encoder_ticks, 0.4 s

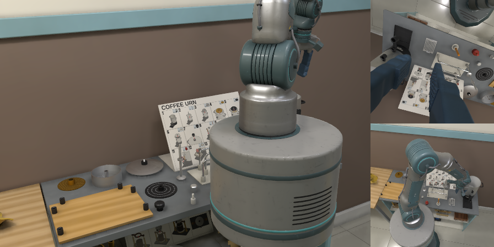R joints 54 11 130 18 34 -73, 310 -307 1251, 21 1 -98, -9 100 -1, 36. Torso joints 442. Base. Camera -759 573 1550, 87 -37 -33, -40 -91 -4
2658,2170,3528,2254,2431,1212,36,442,0,0,2048

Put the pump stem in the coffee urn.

2576,2060,3592,2425,2442,1115,36,442,0,0,2048
